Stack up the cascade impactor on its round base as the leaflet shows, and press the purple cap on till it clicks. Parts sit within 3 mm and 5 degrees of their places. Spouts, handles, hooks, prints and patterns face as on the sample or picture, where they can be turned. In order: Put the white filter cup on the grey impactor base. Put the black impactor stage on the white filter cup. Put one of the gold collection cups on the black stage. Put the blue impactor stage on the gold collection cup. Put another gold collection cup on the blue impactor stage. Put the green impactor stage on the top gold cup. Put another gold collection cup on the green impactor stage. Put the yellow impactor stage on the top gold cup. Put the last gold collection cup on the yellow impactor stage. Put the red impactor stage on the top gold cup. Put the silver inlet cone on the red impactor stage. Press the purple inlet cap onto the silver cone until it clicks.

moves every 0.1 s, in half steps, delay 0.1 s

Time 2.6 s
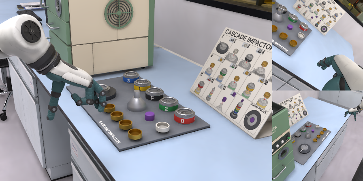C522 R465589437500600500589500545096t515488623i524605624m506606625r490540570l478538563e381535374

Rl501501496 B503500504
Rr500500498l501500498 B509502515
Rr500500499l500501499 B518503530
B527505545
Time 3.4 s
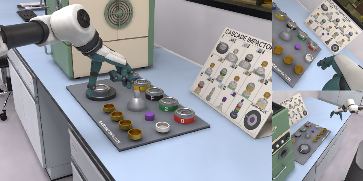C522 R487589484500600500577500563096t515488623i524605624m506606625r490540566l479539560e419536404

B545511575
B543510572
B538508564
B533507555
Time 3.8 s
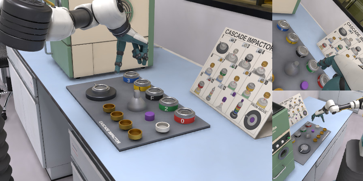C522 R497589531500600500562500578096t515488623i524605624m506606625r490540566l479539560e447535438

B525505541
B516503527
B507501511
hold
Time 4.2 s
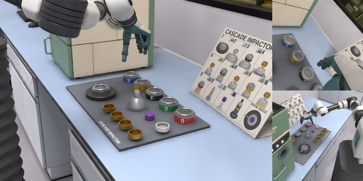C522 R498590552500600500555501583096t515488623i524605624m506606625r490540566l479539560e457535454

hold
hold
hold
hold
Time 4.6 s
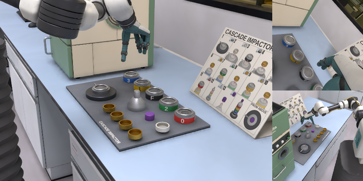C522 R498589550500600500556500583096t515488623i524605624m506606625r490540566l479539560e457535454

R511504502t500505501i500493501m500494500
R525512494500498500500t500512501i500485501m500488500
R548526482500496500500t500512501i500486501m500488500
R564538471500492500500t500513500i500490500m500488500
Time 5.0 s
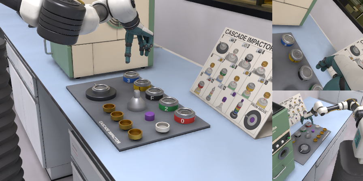C522 R503592548500600500554500584080t515499624i524591626m506595625r490540566l479539560e455541455

R572550458500490500500t500505500i500496500m500495500
R573554448500488498500t500505500i500497500m500495500
R563558437500488498500t500505500i500499500m500498500
R552560431500486498500t500514500i500495500m500494500r500501498l500500498
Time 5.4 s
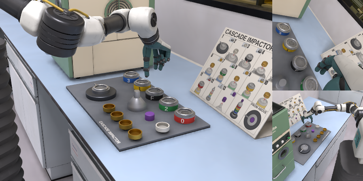C522 R518604538500600500548500588066t515507624i524587626m506588625r490540566l479539560e454546456

R538560423500486498500t500504500i500498500m500498500r500501500l500499500
R527560419500486498500t500497500i500501500r500500501l500500501
R514560411498486498500l500500501
R502558411500488500500
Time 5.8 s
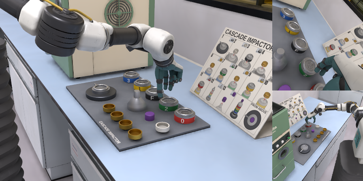C522 R525617521500600500539500592062t515509625i524586626m506586625r490540566l479539560e454545454

R490554414500490500500
R484550424500490500500
R481540444
R487524470
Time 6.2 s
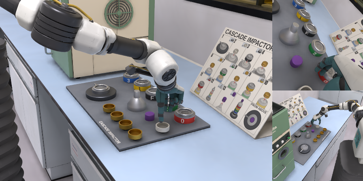C522 R523628506500600501533499594063t515508624i524586626m506586625r490540566l478539560e453542451

R490510487498498500500
hold
R496496501
hold
R498498500
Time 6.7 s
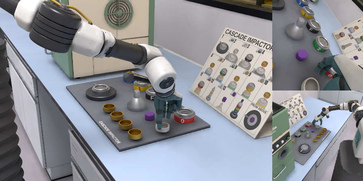C522 R522630504500600500532500595063t515508624i524586626m506586625r490540566l478539560e453542451

R498506500
R496514499
R496516499
R496512501
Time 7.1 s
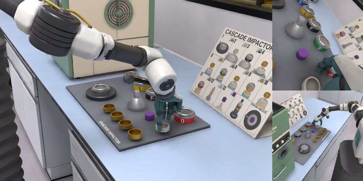C522 R522633503500600500532500595063t515508624i524586626m506586625r490540566l478539560e452546452

hold
R496500503
hold
hold
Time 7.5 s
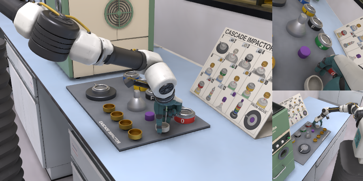C522 R522634503500600500532500595063t515508624i524586626m506586625r490540566l478539560e451548453

hold
hold
R496494501
R494492501
hold
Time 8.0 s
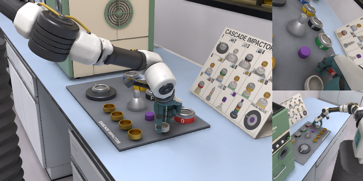C522 R522634503500600500532500595063t515508624i524586626m506586625r490540566l478539560e451547452

R496494501
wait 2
Rt500507500i500494500m500493500
Rt500512500i500489500m500488500
Rt500512500i500489500m500488500
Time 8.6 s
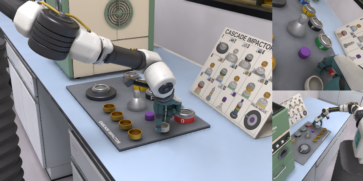C522 R522634503500600500532500595056t515512625i524583626m506582625r490540566l478539560e451547452

Rt500510500i500488500m500488500
Rt500505500i500494500m500498500
Rt500499499i500498499m500498499
Rt500507498i499497499m500496498r500500499l500500499
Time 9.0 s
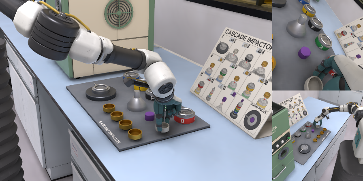C522 R522634503500600500532500595040t515518625i524572626m506574626r490540566l478539560e451547452

Rt501514497i499494499m500493498r500500497l501500497
R498492502t501519497i499492499m500491498
R497484507r500500497l501501497
R496472515500500498500i499491498m500490497r500500497
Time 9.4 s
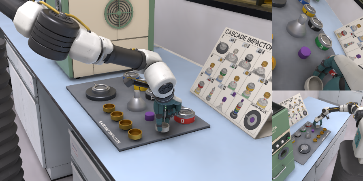C522 R522633503500600500532500595038t515520624i524572626m506573625r490540564l479539557e452546452

R494458535r500500497l500500498
R489448556t501517496r500500497l500500498
R480442578
R474442591r500501497l500501498
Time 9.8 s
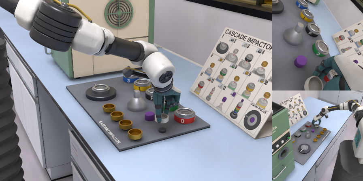C522 R520625512501600500532500595038t515519624i524571625m506572625r491540560l479540554e454539451

R467446598
R459452600
R451458601r499501498l500501498
R445466598502502500500
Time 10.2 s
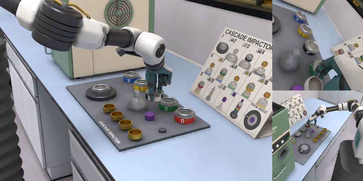C522 R513615532500600499532500595038t515519624i524571625m506572625r491541558l479541552e452547454

R440476595500504500500
R434482594500506500500r500502499
R428490593500508500500
R422500585500508500500
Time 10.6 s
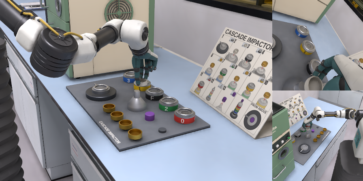C522 R501611551500600500535500594037t515519624i524571625m506572625r490543556l478542551e445568466

R415512578500508500500
R412520573500508500500
R411528565500508500500
R410536559500506500500
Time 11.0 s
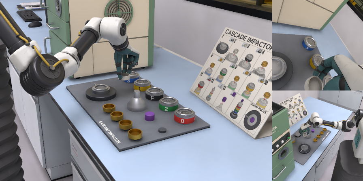C522 R484614567500600500541500591037t515520624i524571625m506572625r490543556l478542551e427588485

R415542548500506498500
R423544539
R445536523500502500500
R469526511
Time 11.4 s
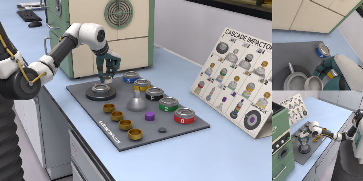C522 R468623576501600500544500590037t515520624i524571625m506572625r490543556l478542551e407597497

R488512504500502500500
hold
hold
R496496501
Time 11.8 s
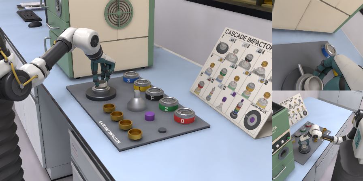C522 R465625577500600500545500589037t515520624i524571625m506572625r490543556l478542551e405597498

hold
R496500501
R496504501
R496508501
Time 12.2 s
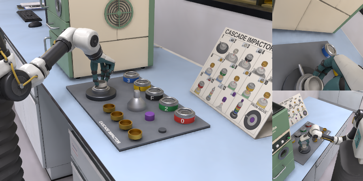C522 R465626577500600500545500589037t515520624i524571625m506572625r490543556l478542551e404597498

R496510501
hold
R498502500
hold
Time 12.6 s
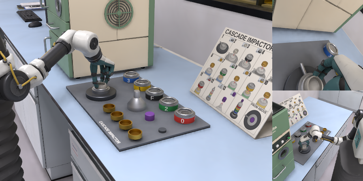C522 R465628577500600500545500589037t515520624i524571625m506572625r490543556l478542551e404598498

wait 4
R498498500
hold
hold
Rm500491498
R498498500t500508499i500496499m500496499
Rt500499500i500501500m500501500
Rt500498500i500502500m500502500
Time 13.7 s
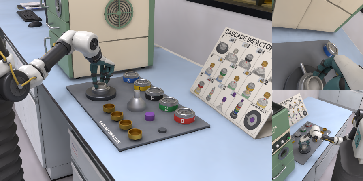C522 R465628577500600500545500589040t515518624i524572625m506574626r490543556l478542551e404598497

Rt500496500i500504500m500504500
Rt500489500i500513500m500512500r500498502l500499502
Rt500478500i500523500m500525499r500499504l500499503
Rt500482500i500520500m500520500r500497504l501497504
Rm500510499r500499506l501499505
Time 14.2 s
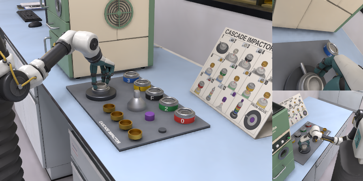C522 R465628577500600500545500589076t515501625i524592626m506593625r490542559l478540553e404598497

Rt500498500m500501500r500499503
Rr500500502l500500503
R498490500r500500502
R498480500500500502500l500500502
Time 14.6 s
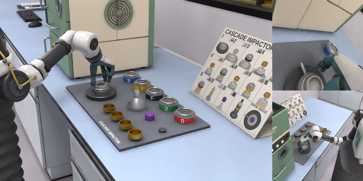C522 R465628577500600500545500589087t515496625i524598626m506597625r490540563l478539558e404598497

R504468501r500500502
R516460499r500500502
R540462496
R565472492
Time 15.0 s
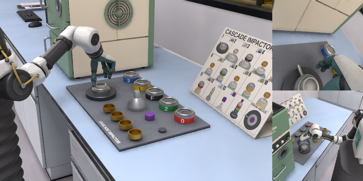C522 R467622577500600500545500589087t515496625i524598626m506597625r490540566l478539559e410596497

R588486490
R597494488
R601502488
R599506488
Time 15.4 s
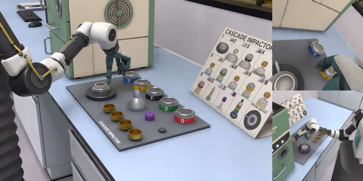C522 R485620574499600500545501589087t515496625i524598626m506597625r490540566l478539560e427589494

R599510488i500499500
R597512488
R591516489500498498500
R581518489
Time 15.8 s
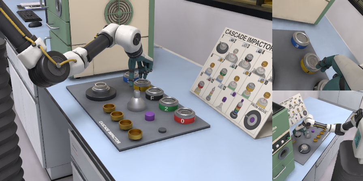C522 R507623572499600500544501590086t515496625i524597626m506597625r490540566l478539560e439581499

R561518490
R538514494
R516510497
hold
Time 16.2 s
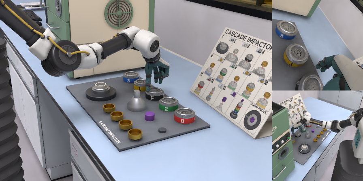C522 R518627570499600500544501590086t515496625i524597626m506597625r490540566l478539560e443577504

hold
hold
R496498501
R496512501
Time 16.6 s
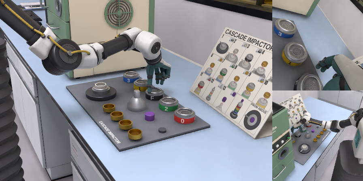C522 R519627570500600500544500590086t515496625i524597626m506597625r490540566l478539560e443577504

R498526498502502500500
R498530498
R498526498
R496512501500500498500
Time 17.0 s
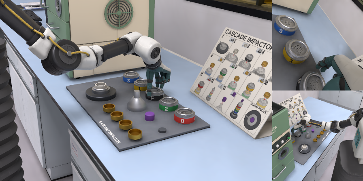C522 R519633570499600501545500590086t515496625i524597626m506597625r490540566l478539560e442578505

hold
hold
hold
hold
hold
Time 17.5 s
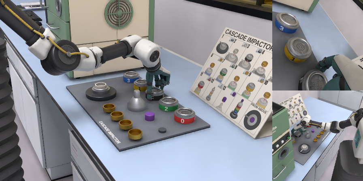C522 R519634570500600500544500590086t515496625i524597626m506597625r490540566l478539560e442578505

R498496498
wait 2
Rt500511500i500489500m500488500
hold
Rt500509500i500490500m500488500
Rt500497500i500496500m500499500
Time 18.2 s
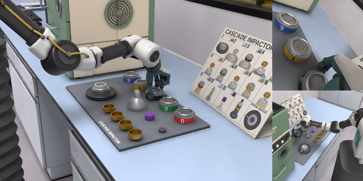C522 R519634570500600500544500590067t515505625i524587626m506587626r490540566l478539560e442578505

Rt500508500i499498500m500496499r500500499l501500499
Rt501520500i499495500m500492499r500500497l501500497
Rt501528497i499491499m500489498
Ri499490499m500488498r500500497l500500497
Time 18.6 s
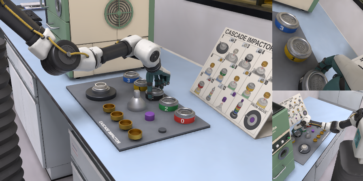C522 R519634570500600500544500590065t516507625i524586626m506586625r490540563l479539557e442578505

R496488499t501526497i499487499m500486498r500500497
R496478499t500525497r500500497l501501498
R486462500r500500497l501501498
R470444503
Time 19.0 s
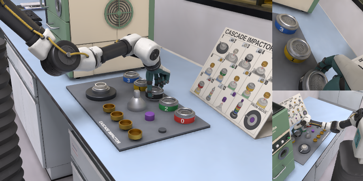C522 R518631570500600500545500590064t515507625i524586625m506587625r490540560l479540554e442579504

R450432506r500501497l500500498
R432432507
R416442509498498502500l500500498
R407452511
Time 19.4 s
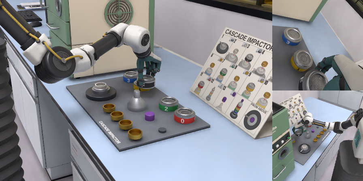C522 R505619572500600500544500590064t515507625i524586625m506587625r491541557l479540552e438582496

R401464512r499501499l500501499
R397476512
R395488513
R395500513r500502499
